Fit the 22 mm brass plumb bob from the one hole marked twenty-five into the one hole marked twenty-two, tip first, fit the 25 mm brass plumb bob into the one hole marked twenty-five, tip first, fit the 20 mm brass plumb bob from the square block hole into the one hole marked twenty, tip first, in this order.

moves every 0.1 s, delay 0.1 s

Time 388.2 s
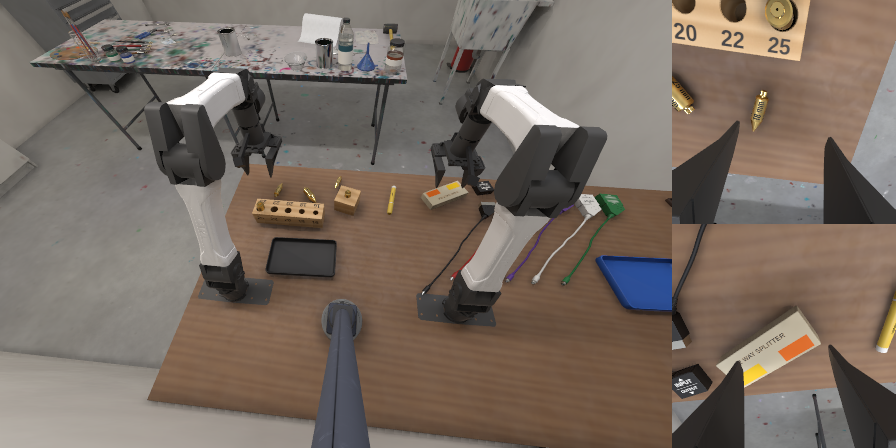C558 R588630365499600498400500509075 L441632379501600499400501509075

hold
L500496498501500500500
L501491496503501500500
L503487486505502501500
L505485472505503501470
L507489462504505502500
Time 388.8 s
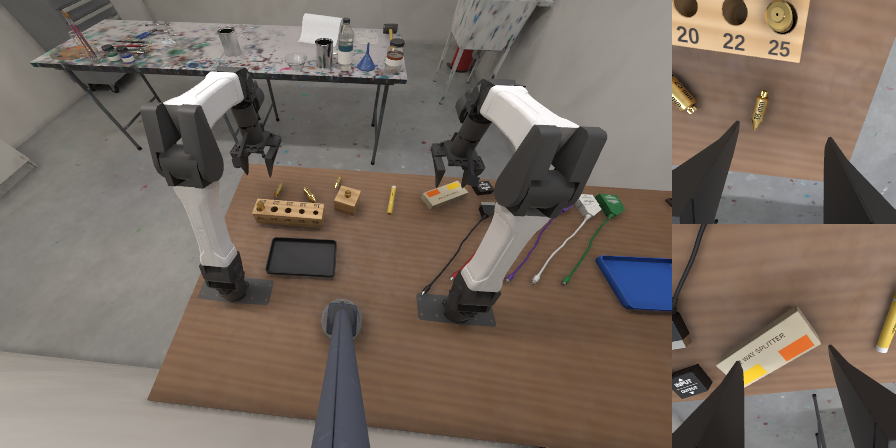C558 R588630365499600498400500509075 L442630377500600501400500510075

L508496459502506502500
L508503463500506503500
L506507469499505503500
L504509478498504502500
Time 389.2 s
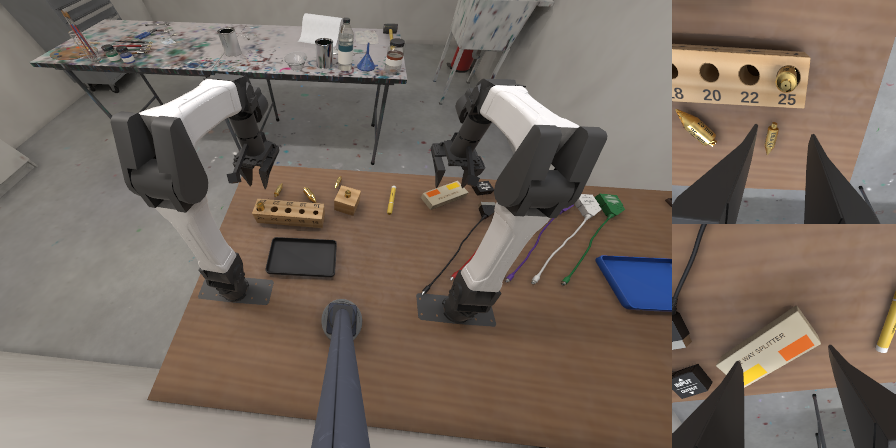C558 R588630365499600498400500509075 L445628362498600503402498518045

L501511487497503502500
L500508494
L500504497499501501500
hold
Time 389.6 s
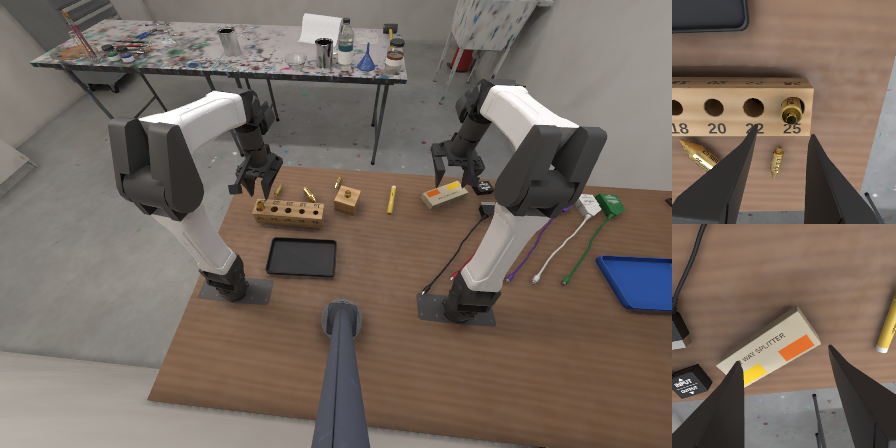C558 R588630365499600498400500509075 L446631356496600500402496521045

hold
L497504499501497501500
L494507499503495502500
L494513498504494502500
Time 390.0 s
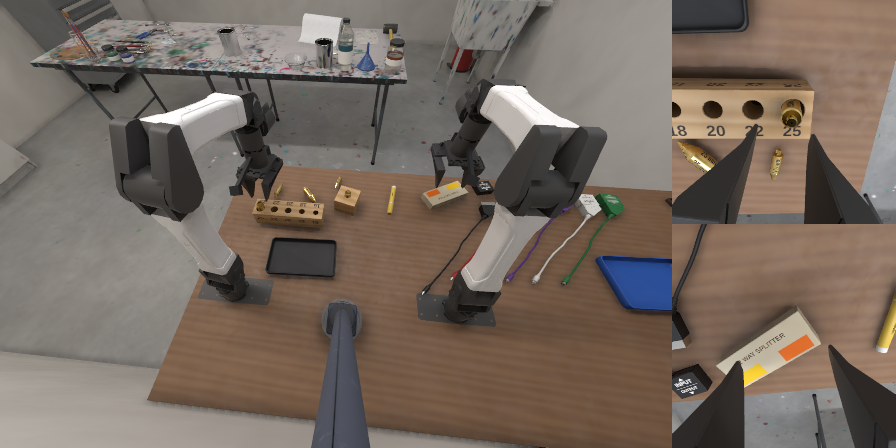C558 R588630365499600498400500509075 L445632355495600499402496519045

L494517499504494502500
L495519499502495502500
L496519500
L497516500
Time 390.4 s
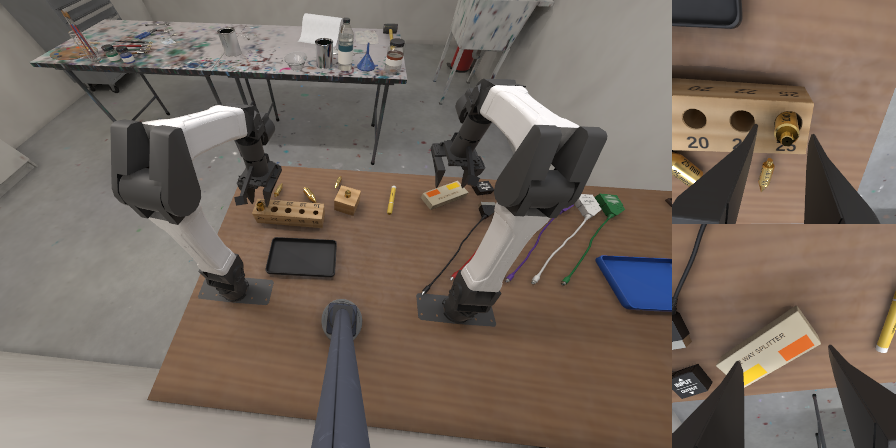C558 R588630365499600498400500509075 L444639355493600502401493513045

L498513500
L498508500
hold
hold
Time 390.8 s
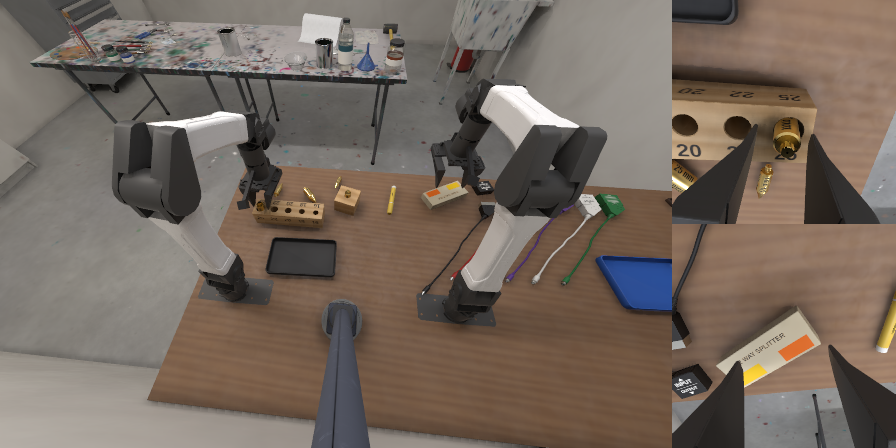C558 R588630365499600498400500509075 L444642355493600503401493513045

L498504499498499501460
L498504499498499501460
L498503500499500501468
hold
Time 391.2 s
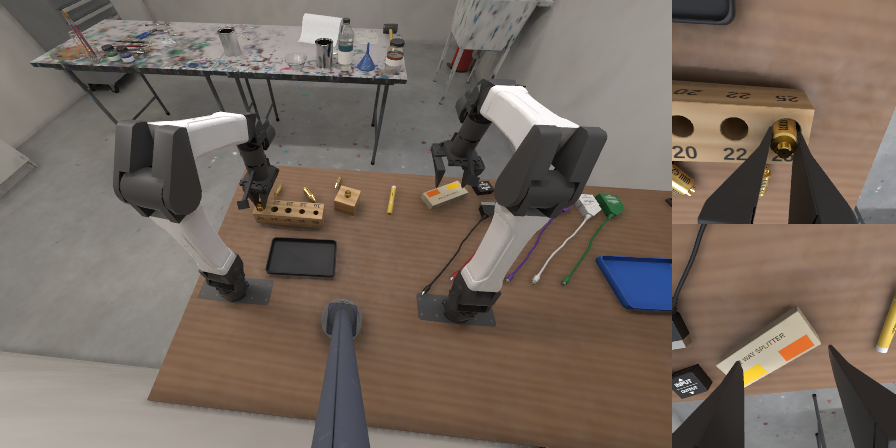C558 R588630365499600498400500509075 L443642355493600502401492513021

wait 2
L501491499500500500500
L501479499501500500500
L500469501
L500463501504500499500
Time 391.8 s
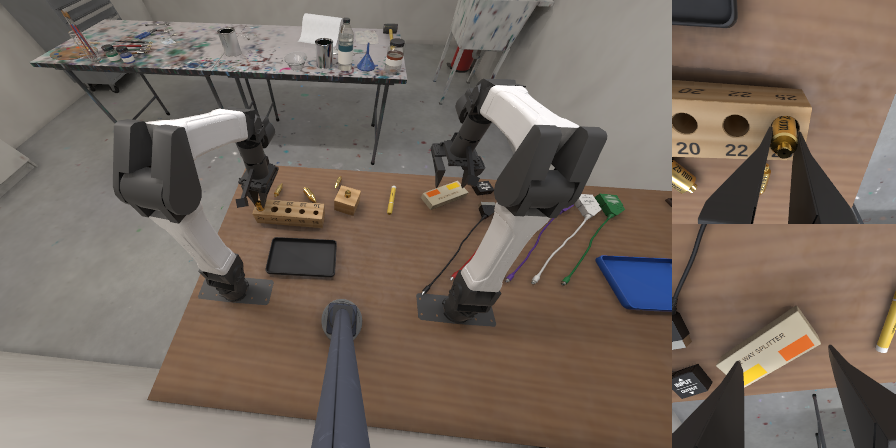C558 R588630365499600498400500509075 L443639355492600501401492513021

L506463501505501498500
L513468499506503497500
L523480498504504495500
L528492496502506495500
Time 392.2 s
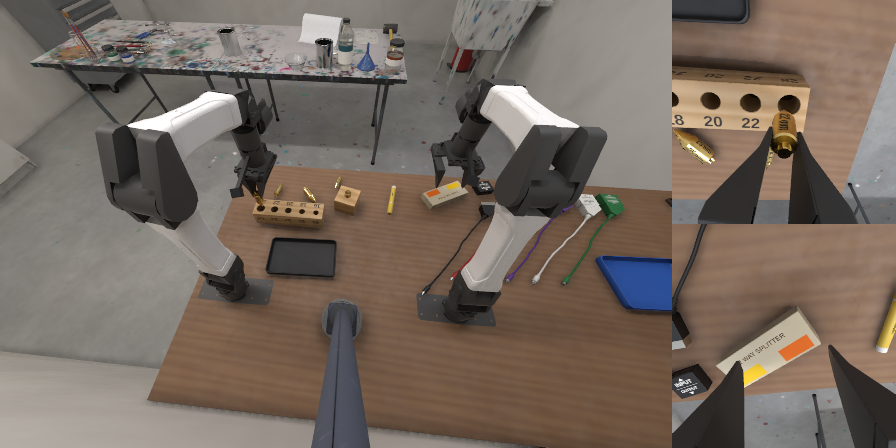C558 R588630365499600498400500509075 L447628355495600507401494515021

L523498497499505496500
L515499499
L508500500499501499500
hold
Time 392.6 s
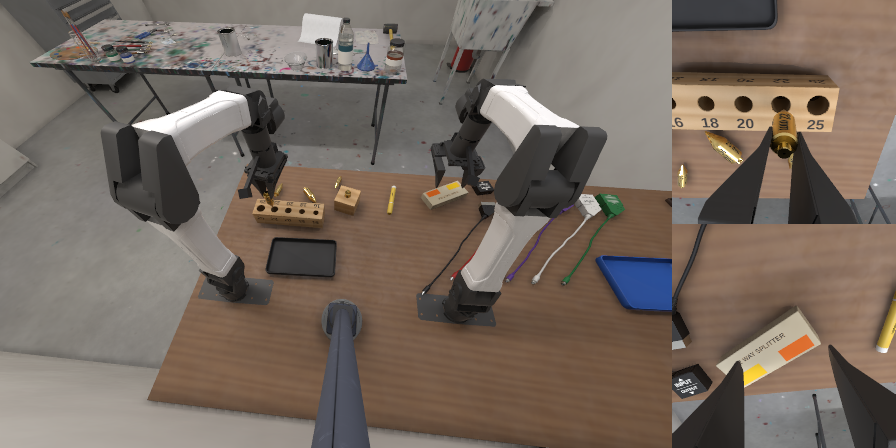C558 R588630365499600498400500509075 L454628354499600506402498520021

hold
hold
L502504500499500500500
L503510499498500500500
L503515498497500500500
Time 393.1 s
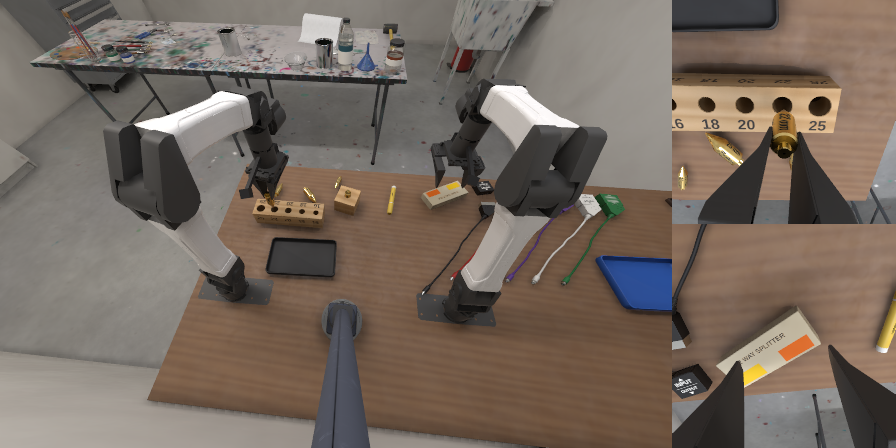C558 R588630365499600498400500509075 L454629354499600505402498520021

L502517498
L502519499
L502519498
L502518498
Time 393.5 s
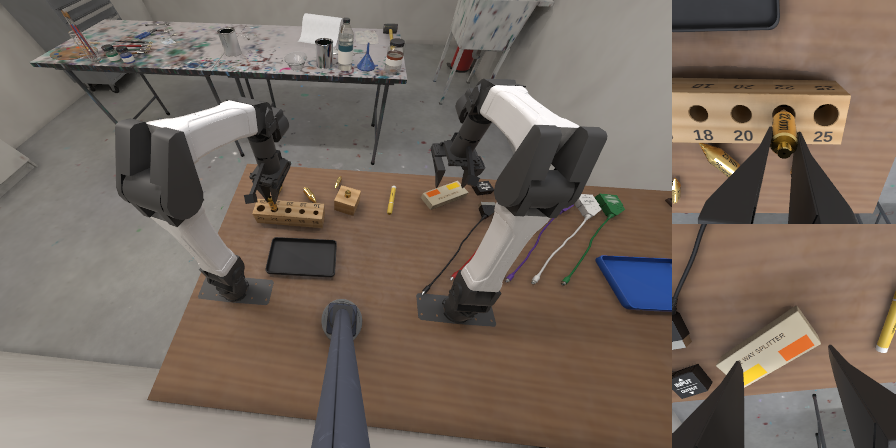C558 R588630365499600498400500509075 L455636354499600504402498520021

L502516498
L502515499
L501513498498500500500
L501508498
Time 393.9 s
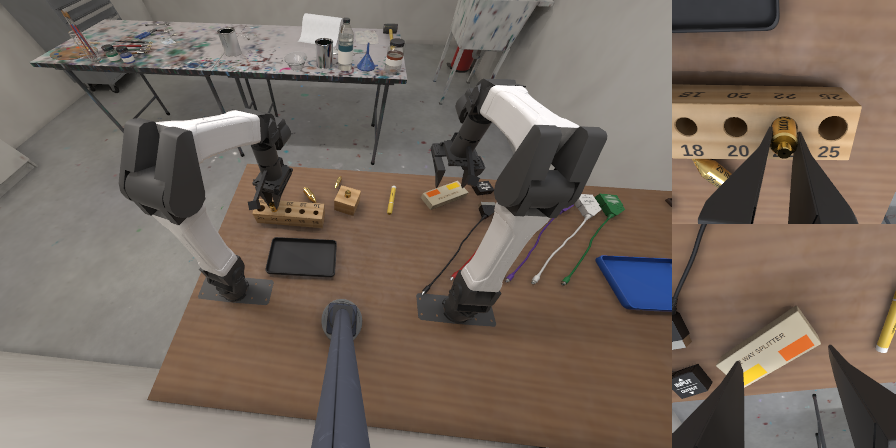C558 R588630365499600498400500509075 L455642354498600503402498520021

hold
hold
L501502498499500499524
hold
hold
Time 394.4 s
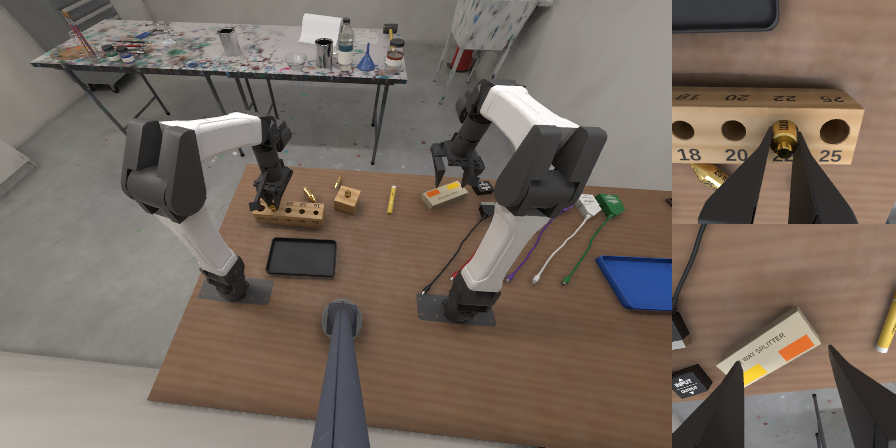C558 R588630365499600498400500509075 L455642354498600503402498520023

hold
L501497499
L500487500501500500500
L501475503503499499500
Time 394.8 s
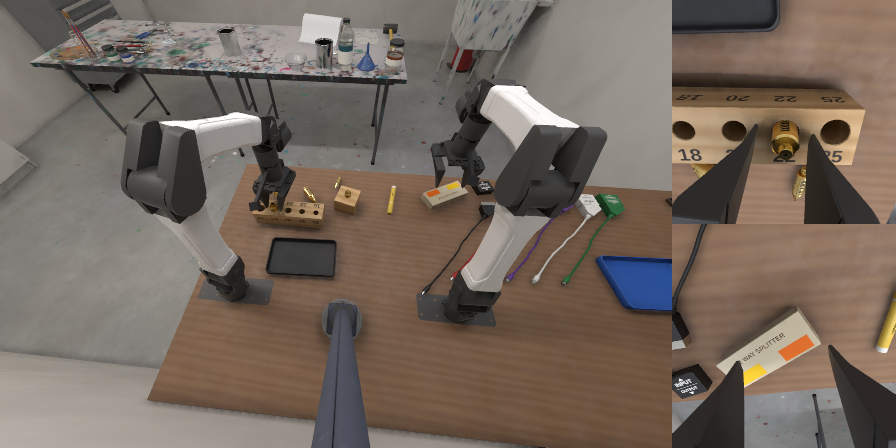C558 R588630365499600498400500509075 L455642354498600502402498520045

L502466507507497496500
L507467511508493495500
L513476515505487494500
L517487518500482494500
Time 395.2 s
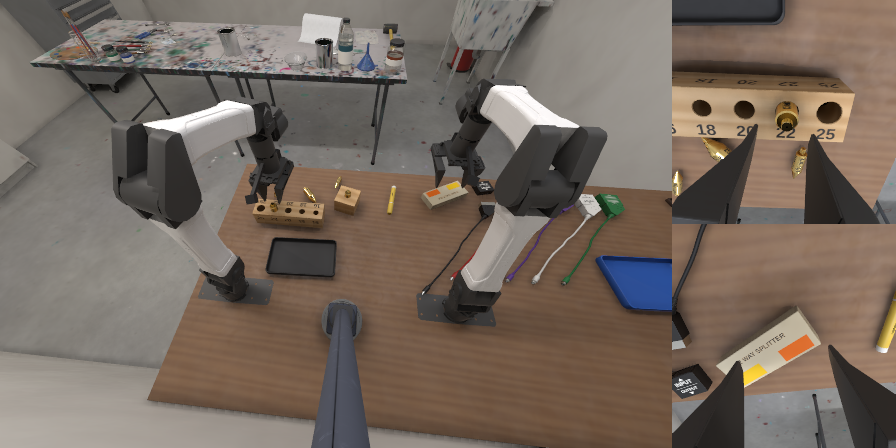C558 R588630365499600498400500509075 L455633355501600507401500516045

L518496519496481495500
L518503520493481496495
L518507519492481496500
L518509519492481496500
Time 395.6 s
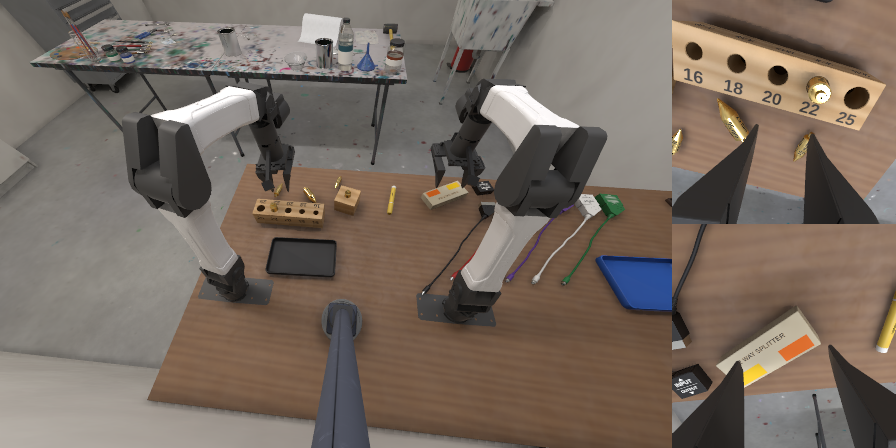C558 R588630365499600498400500509075 L462630363506600506401506492040

L518510519492481497500
L519512520491481497500
L519515520490481497500
L519518520490482498500
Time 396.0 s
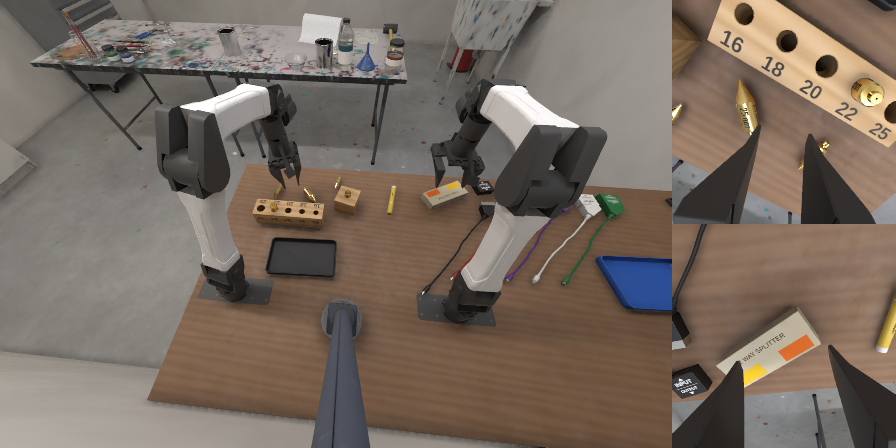C558 R588630365499600498400500509075 L469634370510600498406508467040

L517519519491483499500
L514519517491485499500
L512517513492488500500
L509515510493491500500
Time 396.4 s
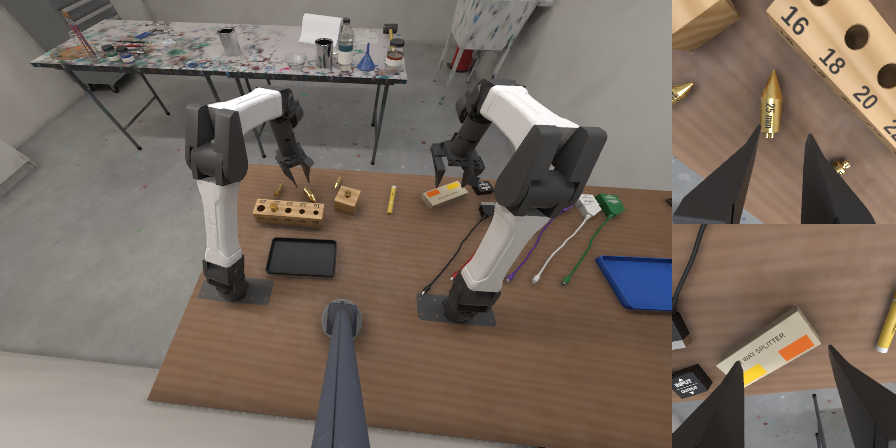C558 R588630365499600498400500509075 L476641377513599489416505446040

L505513506494494500500
L504511502496497500500
hold
hold
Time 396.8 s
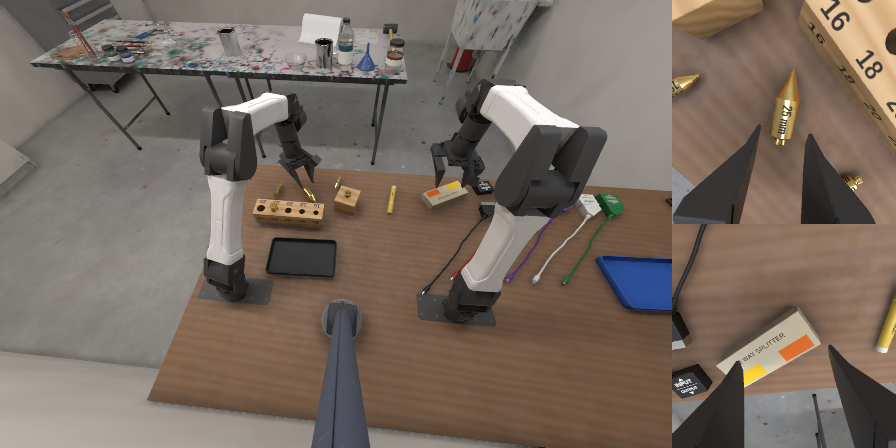C558 R588630365499600498400500509075 L478646380514598484421501439040

hold
L499509502
L497515503
L495521503498500500500
L493523503
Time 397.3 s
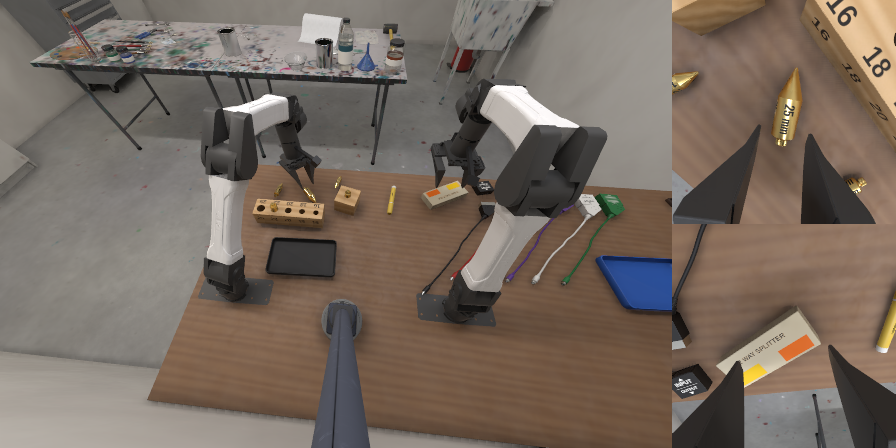C558 R588630365499600498400500509075 L478647381514598484421501439040

L494523503
L495520503
L497516502
L497512500
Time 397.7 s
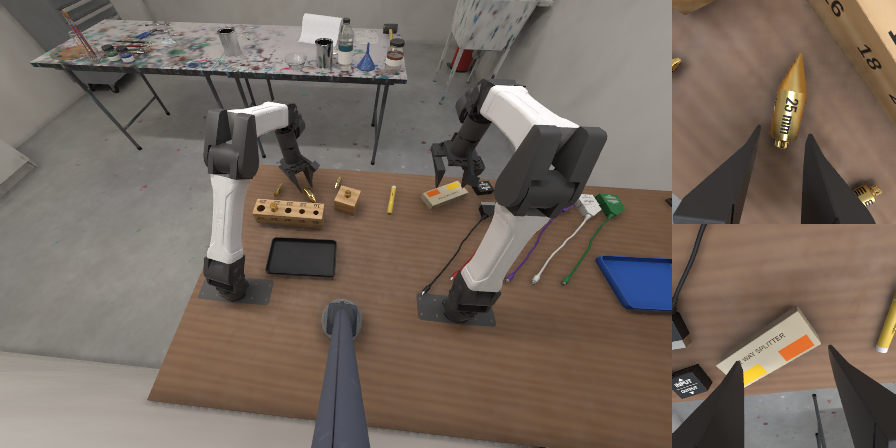C558 R588630365499600498400500509075 L476654383514598484421501439040

L498509499
hold
hold
L498506499499500501460
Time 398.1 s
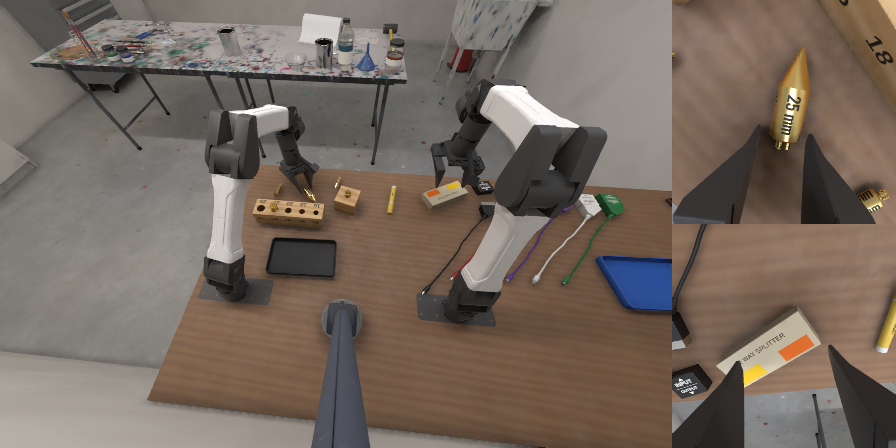C558 R588630365499600498400500509075 L476656383514598483421501439040

hold
hold
hold
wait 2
L499498499499500499509
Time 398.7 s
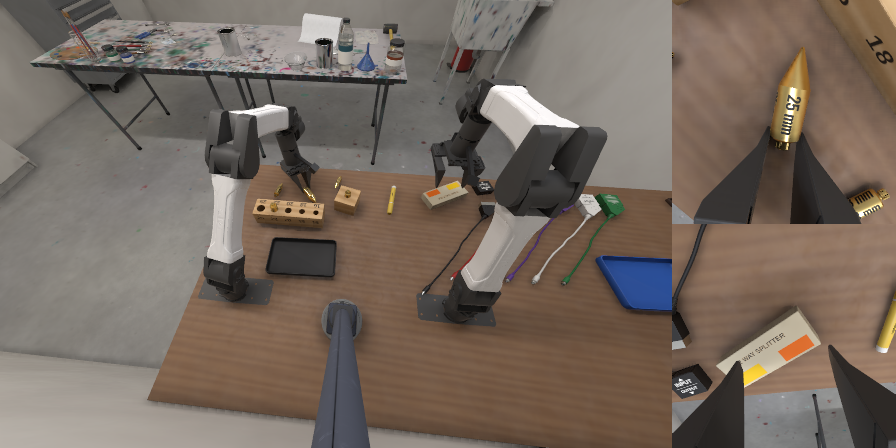C558 R588630365499600498400500509075 L476656383514598483421501439024

L501490498498500498500
L504482497498500497500
L507476495498500496509
L507474493498500496500
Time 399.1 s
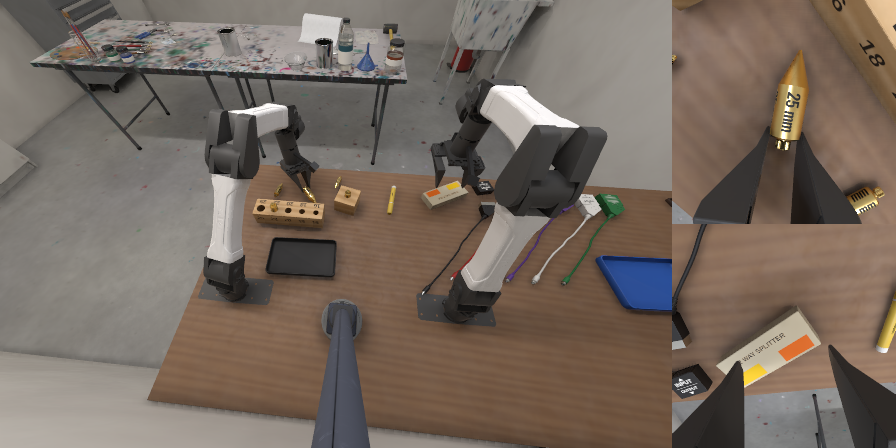C558 R588630365499600498400500509075 L476654382514597482421500439025

L508470490498500496500
L511468488498500495500
L513469487498500494500
L512474487497500495500
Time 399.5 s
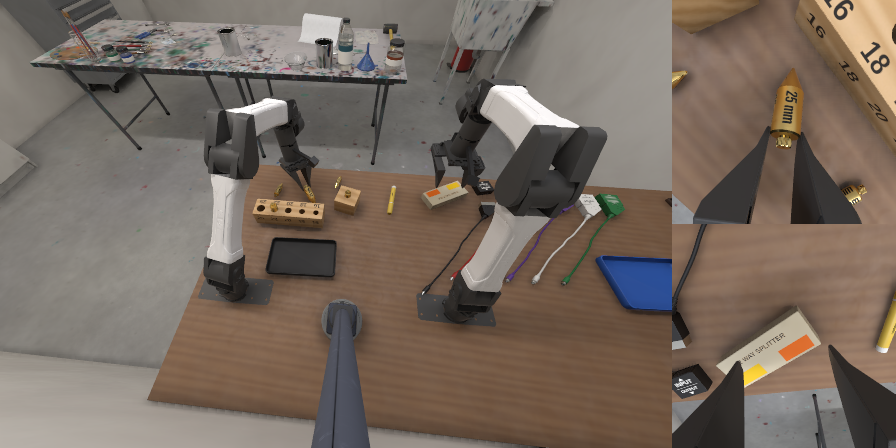C558 R588630365499600498400500509075 L478648379517596478421499439025

L510479490
L507483493499499496500
hold
hold
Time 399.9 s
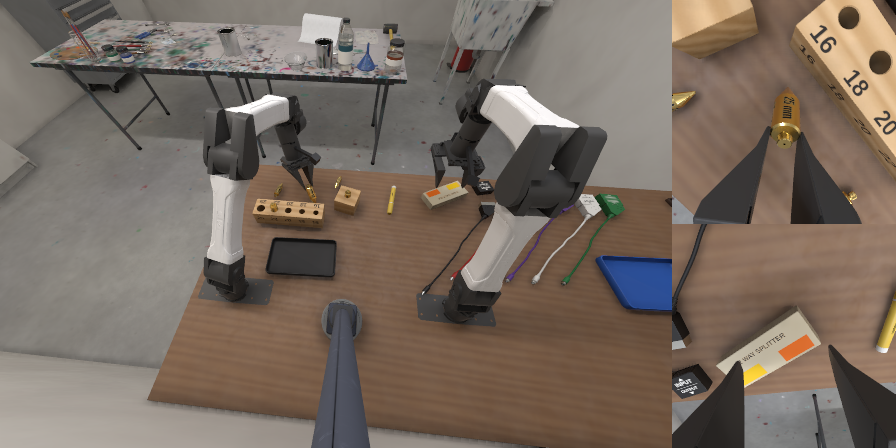C558 R588630365499600498400500509075 L480644376519595475421499439025

hold
L504481496500499497490
L504473497
L502465497504500497500
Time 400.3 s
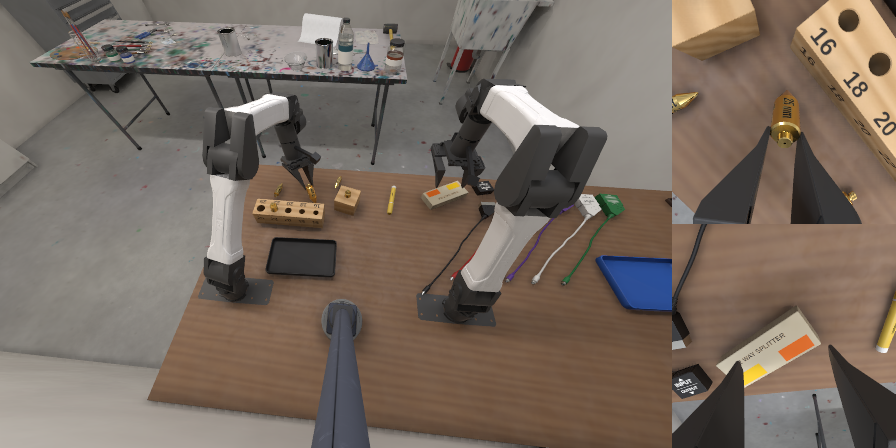C558 R588630365499600498400500509075 L480644376519595475421500439024

L498459496508501496500
L488455491514501498500
L478454483517502500500
L467457479519502503500
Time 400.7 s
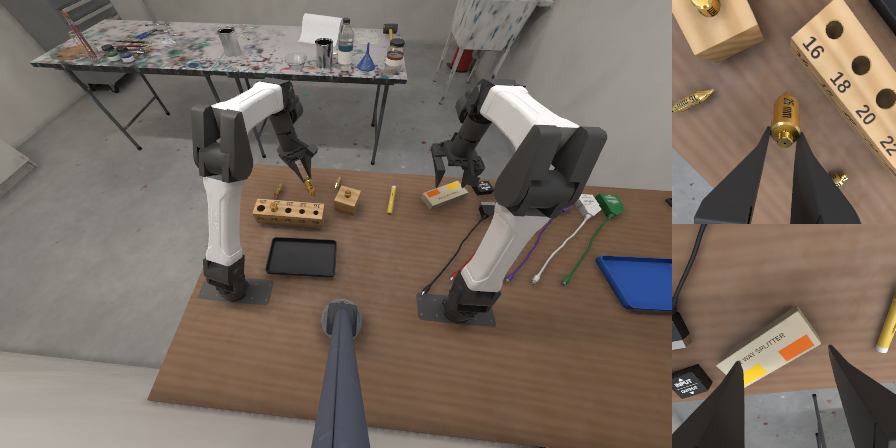C558 R588630365499600498400500509075 L478633376520597484420507440024

L460463478520502506500
L456475477519502509500
L455484476517501510500
L454492476516500511500
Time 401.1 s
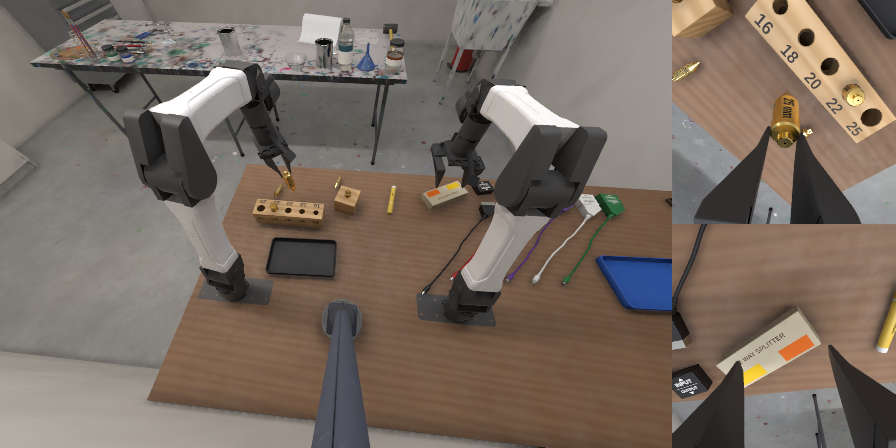C558 R588630365499600498400500509075 L464620369511599510418514445024

L457497478514499512500
L464504481509498511500
L473510485505498509500
L483512491501499505500
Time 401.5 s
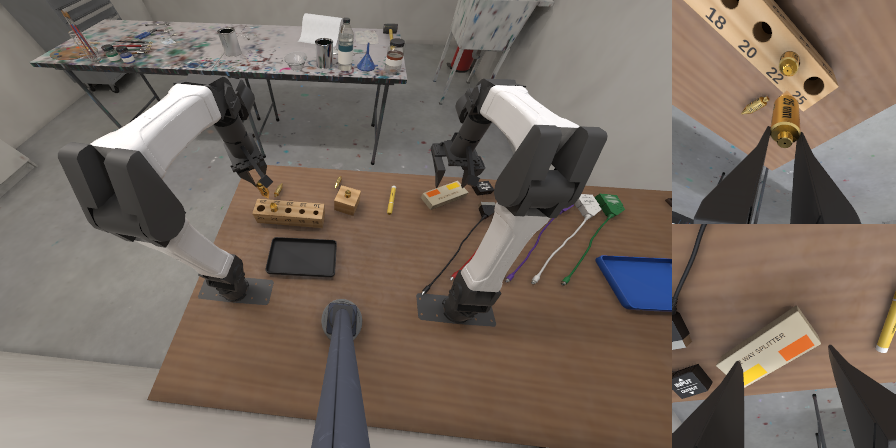C558 R588630365499600498400500509075 L447620360494597525416509446024

L492510497499500503500
L497504501499500501500
hold
L499500502
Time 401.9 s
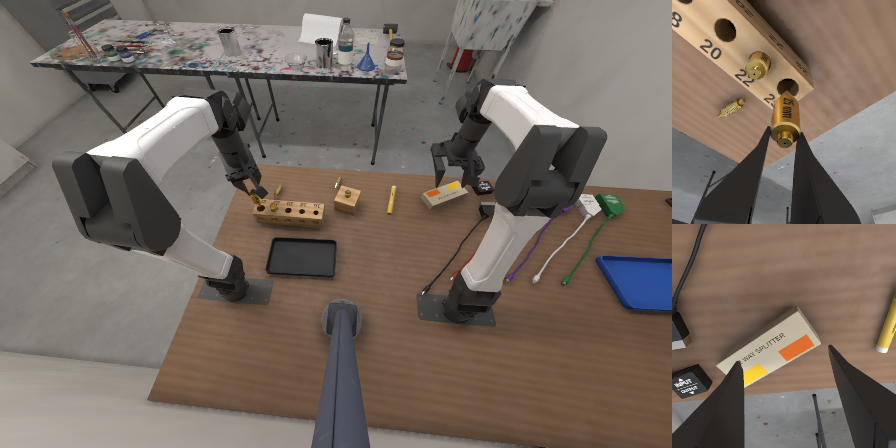C558 R588630365499600498400500509075 L442625357489597523416503445024

hold
L499501502
L499505503500500500500
L499510503499500499500
L498514503
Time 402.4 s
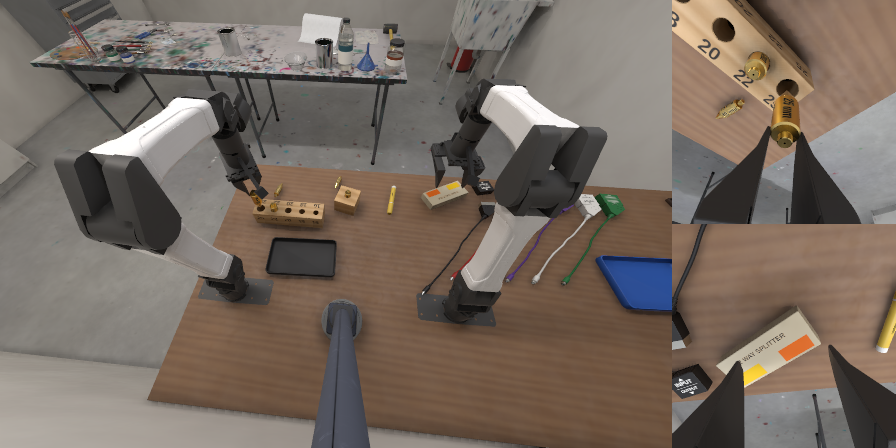C558 R588630365499600498400500509075 L442626357489597522416503445024

L498516503499500499500
L499517502
L501517502
L501516501
